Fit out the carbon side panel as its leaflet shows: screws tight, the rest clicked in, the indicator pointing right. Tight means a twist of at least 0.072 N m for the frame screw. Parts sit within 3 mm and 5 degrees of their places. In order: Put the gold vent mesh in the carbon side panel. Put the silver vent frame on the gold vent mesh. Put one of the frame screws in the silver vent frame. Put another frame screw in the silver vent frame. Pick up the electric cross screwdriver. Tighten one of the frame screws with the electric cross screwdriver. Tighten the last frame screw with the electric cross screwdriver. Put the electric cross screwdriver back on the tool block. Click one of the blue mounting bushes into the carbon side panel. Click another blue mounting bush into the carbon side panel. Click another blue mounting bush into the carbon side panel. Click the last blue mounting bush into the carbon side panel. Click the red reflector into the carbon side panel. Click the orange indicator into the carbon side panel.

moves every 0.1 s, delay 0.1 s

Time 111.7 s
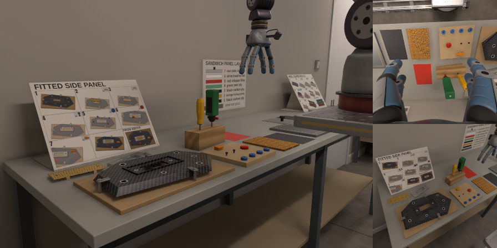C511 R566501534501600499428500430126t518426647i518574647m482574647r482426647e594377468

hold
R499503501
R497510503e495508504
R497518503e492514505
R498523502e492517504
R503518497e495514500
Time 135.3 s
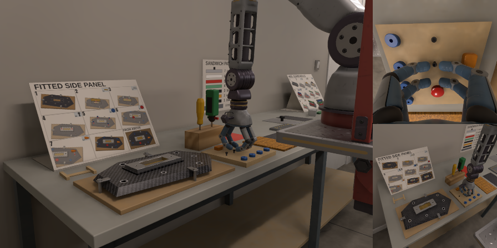C511 R544571505500600500427500568010t518487631i518513631m482513631r482486630e553414495

Rt500503500i500495500m500495500r500505500
Rt500503500i500495500m500495500r500505500
Rt500504500i500495500m500495500r500505500
Rt500499500i500500499m500496500r500505500
R500501500t500501498i500496497m500498498r500502498
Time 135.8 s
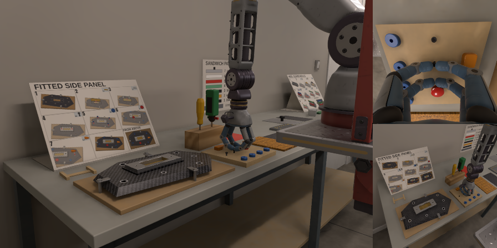C511 R544571505500600500427500568003t518490631i518509632m482507631r482493631e553414495

Rt500503497i500493495m500496496r500504496
R500498500i500494497r500503497
R500494500t500505498m500495497r500504498
R500486499i500494497
R498478499
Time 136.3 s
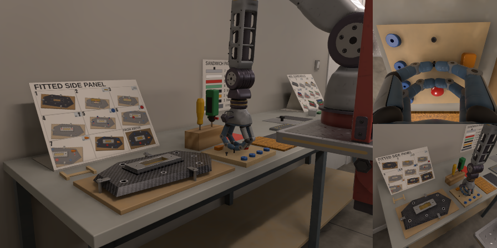C511 R544569505500600500427500568003t518490631i518509631m482506630r482494629e555412494

R492471494m500496498
R483467487
R473470479500501499500
R464479473
R459489469500501500500
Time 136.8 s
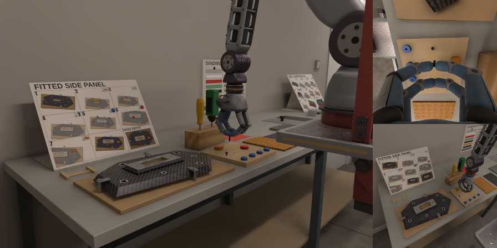C511 R536555499500600500427500569003t518490631i518509631m482506630r482494630e555401478

R457495467
R457499466499501501500
R456500466
R457500466499501500500
R457501466
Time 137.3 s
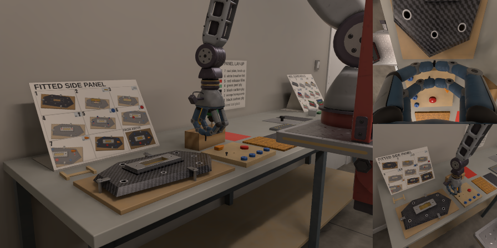C511 R513552481500600500428500570003t518490631i518509631m482506630r482494630e544402464

R459502468
R462502470500501501500
R468505476
R477508482
R486507489
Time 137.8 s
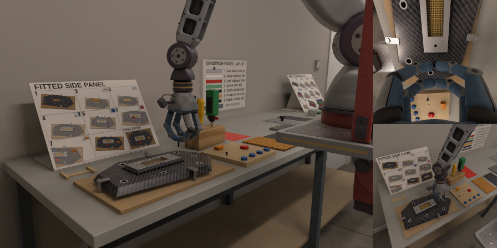C511 R494554467500600501429500571003t518490631i518509631m482506630r482494630e534407454

R494503495
hold
hold
R499507499498500500500
R498514498496500500500
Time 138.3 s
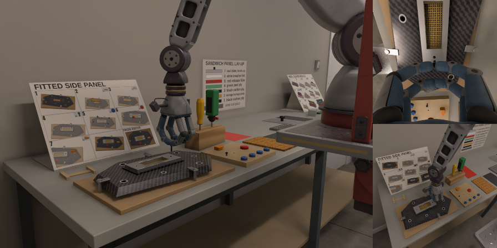C511 R491556464500600500429500571003t518490631i518509631m482506630r482494630e532409454

R498515499
R499511500499500500500
R500508500
R500507500
hold
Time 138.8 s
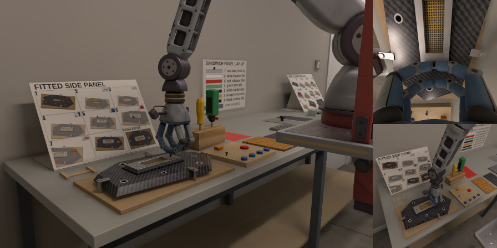C511 R491562464500600497429503571003t518490631i518509631m482506630r482494630e528413455

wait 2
R500501500t500502498i500494497m500497498r500503498
Rt500501499i500498499m500499499r500501499
Rt500499500i500501500m500501500r500499500
R501501500
R501499500t500499500i500502500m500501500r500499500
R501495501t500498500m500501500r500499500
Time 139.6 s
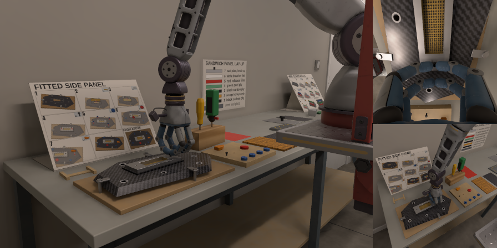C511 R491563464500600497429503571004t518490631i518510631m482507630r482492630e528414456

R505490504t500496500i500504500m500504500r500496500
R512487509t500494500i500506499m500508500r500492500
R523489517t500493500i500508500m500510501r500490501
R533494524501499500500i500506500m500508501
R539497529i500503500
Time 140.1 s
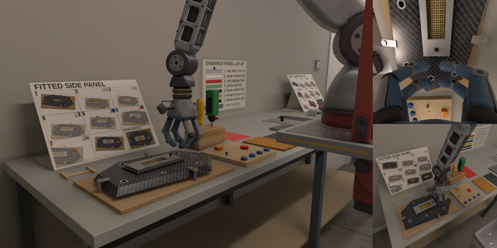C511 R500558471500600497429502570020t518482631i518518631m482517631r482483630e535408460

R542499530501499500500
R543500531501499499500m500501500
R543501531501499499500
R543502531501499500500
R543505530502499500500
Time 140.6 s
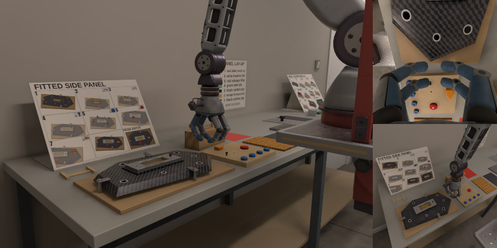C511 R522558487500600498428501569022t518481631i518519631m482519631r482481631e546405473

R538510528
R532515523501499499500
R521518516
R511518508
R504512503
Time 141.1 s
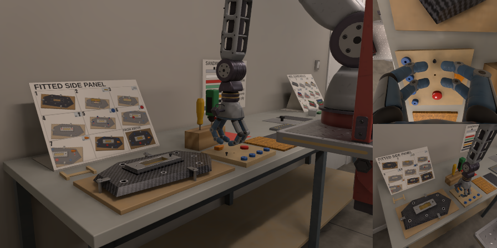C511 R536565497500600499427501568022t518481631i518519631m482519631r482481631e549410485

R502505501
hold
hold
R500505500t500502500i500498500m500498500r500502500
R500511500t500503499i500497499m500497499r500503499
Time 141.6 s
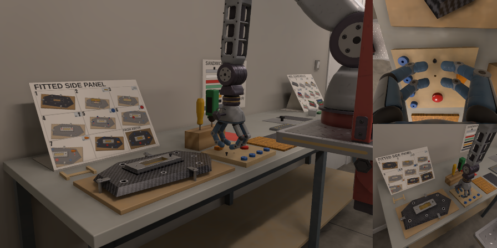C511 R537567497500600500427500568021t518481631i518518631m482518631r482482631e548411487

R500512500t500502500i500499500m500499500r500501500
R500508500
R500504500
hold
hold
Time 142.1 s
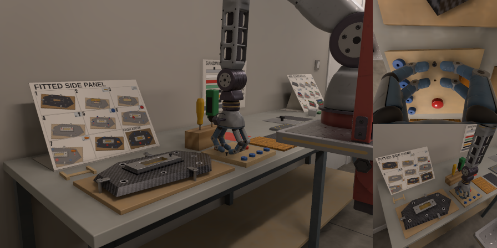C511 R537571497500600500427501568018t518483631i518517631m482517631r482483631e546415489

Rt500501500i500498500m500498500r500502500
Rt500504500i500495500m500495500r500505500
Ri500495500m500495500
Rt500504500i500495500m500495500r500505500
Rt500504500i500495500m500495500r500505500
Ri500495500m500495500r500505500
Rt500504500i500495500m500495500r500505500
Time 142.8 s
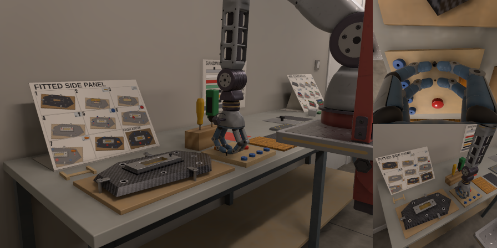C511 R537571497500600500427501568005t518489631i518510631m482510631r482490631e546414489

Rt500501500i500497500m500495500r500505500
Rt500501499i500497498m500498499r500501499
Rt500502498i500494496m500496497r500504497
R500500500t500503497m500496496
R500496500t500505497i500494497m500495497r500505497
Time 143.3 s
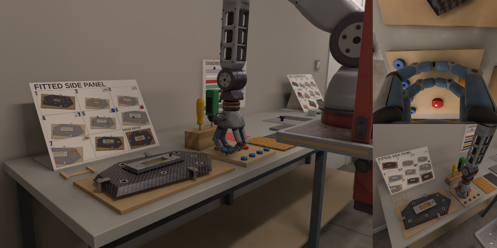C511 R537571497500600500427501568003t518489631i518508631m482506630r482493630e546414489

R500491500
R499483499
R497476498
R489469491
R480468484
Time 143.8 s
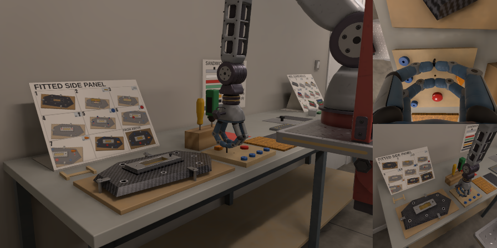C511 R536563496500600500427500568003t518490631i518509631m482506630r482494630e551406482

R470474476
R464483471500501500500
R460492467
R459497466
R458500466499501501500
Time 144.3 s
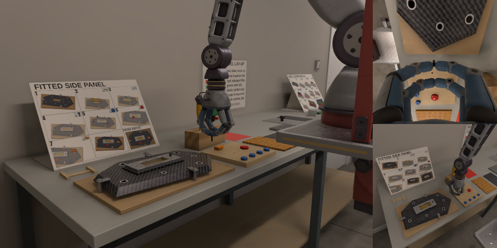C511 R518553482501600500427500569003t518490631i518509631m482506630r482494630e545401465

R459500466
R459500466
R459500466
R459499466500501500500
R459500467
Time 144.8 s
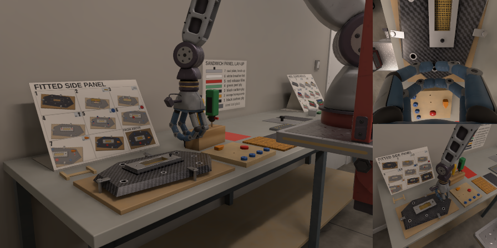C511 R497553465500600500428500569002t518490631i518509631m482506630r482494630e535405452

R459500467
R459501467499501501500
R462502469
R467504473
R474506479t500503498i500493496
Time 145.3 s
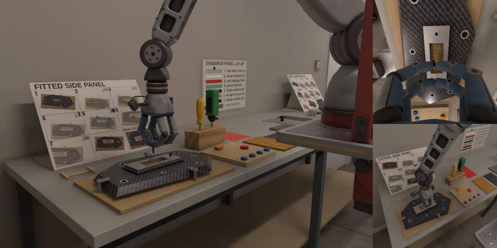C511 R476553448500600500429500571002t518490631i518509631m482506630r482494630e527412441

R482508485
R491506493
hold
hold
R500499500
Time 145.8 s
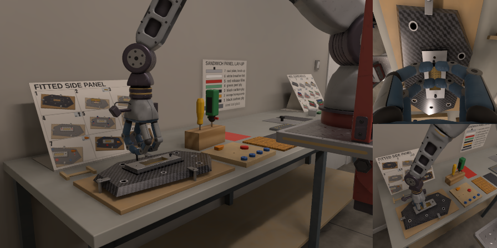C511 R469556443500600500429500571003t518490631i518508631m482506630r482494630e524416439

hold
hold
R499507499500500501500
R497514499500500502500
R498515499
